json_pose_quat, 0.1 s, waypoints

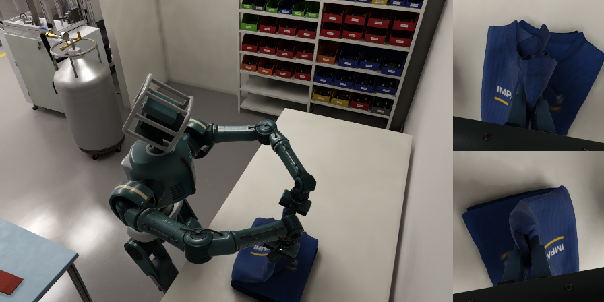R 528 -102 1021, -24 0 -97, -97 -1 24, 9. L 515 106 1016, -24 -1 -97, 97 1 -24, 8. Base. Camera 734 -873 2156, -34 70 -63, 91 42 -3
{"right": {"position": [0.528, -0.102, 1.021], "rotation": [0.084, 0.706, -0.698, -0.088], "gripper": 0.009}, "left": {"position": [0.515, 0.106, 1.016], "rotation": [0.082, -0.698, -0.706, 0.088], "gripper": 0.008}, "base": [0.000, 0.000, 0.000]}

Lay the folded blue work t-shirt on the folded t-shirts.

{"right": {"position": [0.536, -0.102, 1.011], "rotation": [0.069, 0.707, -0.700, -0.075], "gripper": 0.007}, "left": {"position": [0.523, 0.107, 1.007], "rotation": [0.069, -0.699, -0.708, 0.073], "gripper": 0.006}}
